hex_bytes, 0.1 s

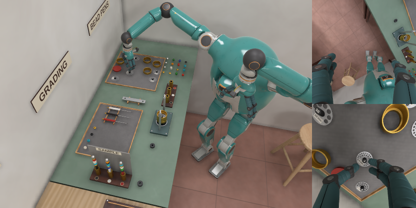R -167 1165 1356, 0 100 0, 64 0 -77, 21, tips 0 -20 145, 12 18 146, -12 19 146. L 335 777 679, 0 100 0, -65 0 76, 126, tips 0 75 145, 12 -74 147, -12 -74 147. Base. Camera 1222, 1 75 66, 100 -2 0

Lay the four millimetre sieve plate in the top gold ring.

8027F880C800800800D40800800800800800800800800800800800800800800800000800800800800800800800800800800800800
